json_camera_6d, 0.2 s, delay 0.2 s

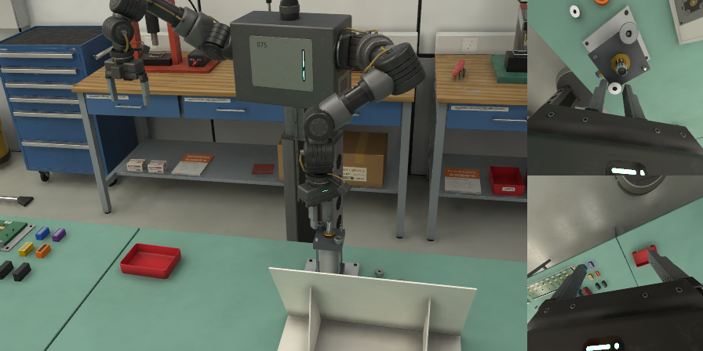R -402 -231 1752, 6 88 47, 90 15 -41, 110. L 152 124 1561, 6 88 47, -86 28 -43, 29. Camera 1018, -6 -88 -47
{"right": {"position": [-0.402, -0.231, 1.752], "rotation": [0.429, -0.446, 0.785, 0.901, 0.153, -0.406], "gripper": 0.110}, "left": {"position": [0.152, 0.124, 1.561], "rotation": [0.509, 0.375, -0.775, -0.859, 0.282, -0.428], "gripper": 0.029}}

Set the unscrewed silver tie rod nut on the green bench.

{"right": {"position": [-0.402, -0.231, 1.752], "rotation": [0.429, -0.445, 0.786, 0.901, 0.153, -0.405], "gripper": 0.110}, "left": {"position": [0.152, 0.124, 1.562], "rotation": [0.483, 0.384, -0.787, -0.874, 0.270, -0.404], "gripper": 0.000}}
